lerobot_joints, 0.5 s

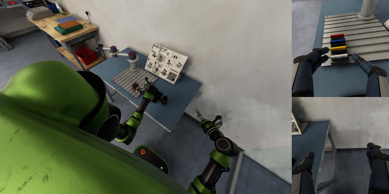R joints 0 -12 131 43 -70 72, 540 -149 1002, 82 0 -57, 0 -100 0, 126, tips 0 -75 146, 12 74 147, -12 74 147. L joints 7 2 103 -27 -56 142, 558 429 910, 8 78 -62, 97 -21 -14, 57, tips 0 37 145, 12 -36 147, -12 -38 147. Torso joints 634. Base. Camera 90 43 1628, 45 33 -83, 59 -80 0
{"right_j1.pos": -0.2, "right_j2.pos": -12.4, "right_j3.pos": 130.7, "right_j4.pos": 43.1, "right_j5.pos": -69.8, "right_j6.pos": 72.1, "right_grip.pos": 100, "right_thumb_x.pos": 0.0, "right_thumb_y.pos": -74.9, "right_thumb_z.pos": 145.6, "right_index_x.pos": 11.5, "right_index_y.pos": 73.7, "right_index_z.pos": 146.7, "right_middle_x.pos": -11.5, "right_middle_y.pos": 73.7, "right_middle_z.pos": 146.7, "left_j1.pos": 7.1, "left_j2.pos": 2.3, "left_j3.pos": 103.5, "left_j4.pos": -26.6, "left_j5.pos": -56.4, "left_j6.pos": 142.2, "left_grip.pos": 45, "left_thumb_x.pos": 0.0, "left_thumb_y.pos": 37.1, "left_thumb_z.pos": 145.2, "left_index_x.pos": 11.5, "left_index_y.pos": -36.3, "left_index_z.pos": 146.7, "left_middle_x.pos": -11.5, "left_middle_y.pos": -38.0, "left_middle_z.pos": 146.6, "t1.pos": 634.4, "forward.pos": 0.0, "left.pos": 0.0, "turn_left.pos": 0.0}

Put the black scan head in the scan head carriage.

{"right_j1.pos": -0.2, "right_j2.pos": -12.4, "right_j3.pos": 130.7, "right_j4.pos": 43.0, "right_j5.pos": -69.8, "right_j6.pos": 72.1, "right_grip.pos": 100, "right_thumb_x.pos": 0.0, "right_thumb_y.pos": -74.8, "right_thumb_z.pos": 145.6, "right_index_x.pos": 11.5, "right_index_y.pos": 73.6, "right_index_z.pos": 146.8, "right_middle_x.pos": -11.5, "right_middle_y.pos": 73.6, "right_middle_z.pos": 146.8, "left_j1.pos": -2.8, "left_j2.pos": -10.8, "left_j3.pos": 116.7, "left_j4.pos": -6.3, "left_j5.pos": -46.5, "left_j6.pos": 120.9, "left_grip.pos": 46, "left_thumb_x.pos": 0.0, "left_thumb_y.pos": 38.1, "left_thumb_z.pos": 145.1, "left_index_x.pos": 11.5, "left_index_y.pos": -37.1, "left_index_z.pos": 146.5, "left_middle_x.pos": -11.5, "left_middle_y.pos": -37.3, "left_middle_z.pos": 146.3, "t1.pos": 634.4, "forward.pos": 0.0, "left.pos": 0.0, "turn_left.pos": 0.0}
